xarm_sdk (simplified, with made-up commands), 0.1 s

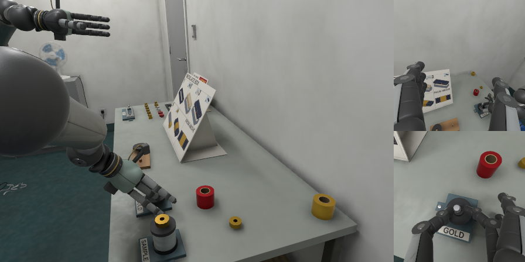R 454 -343 48, 61 -13 -78, -21 -98 0, 16, tips 0 -19 145, 23 80 144, 0 15 146, -23 80 144. L 516 -43 491, 59 -79 -15, -80 -60 2, 126, tips 0 76 145, 23 -74 147, 0 -74 147, -23 -74 147. Base. Camera 131 -853 476, 65 65 -39, 69 -72 -5
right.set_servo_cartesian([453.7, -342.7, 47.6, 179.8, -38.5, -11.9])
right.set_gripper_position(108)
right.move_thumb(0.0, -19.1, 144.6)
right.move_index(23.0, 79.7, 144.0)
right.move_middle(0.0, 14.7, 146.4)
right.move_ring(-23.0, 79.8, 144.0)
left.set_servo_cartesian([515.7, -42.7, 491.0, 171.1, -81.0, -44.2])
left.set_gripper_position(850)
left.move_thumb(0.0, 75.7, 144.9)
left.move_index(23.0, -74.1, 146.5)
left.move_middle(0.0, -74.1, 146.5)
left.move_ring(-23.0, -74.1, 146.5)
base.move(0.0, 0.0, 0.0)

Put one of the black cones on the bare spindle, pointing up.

right.set_servo_cartesian([453.3, -343.2, 38.8, 180.0, -38.6, -11.9])
right.set_gripper_position(118)
right.move_thumb(0.0, -19.8, 144.7)
right.move_index(23.0, 79.8, 143.9)
right.move_middle(0.0, 15.6, 146.4)
right.move_ring(-23.0, 80.7, 144.0)
left.set_servo_cartesian([515.7, -42.3, 491.0, 171.1, -81.1, -44.1])
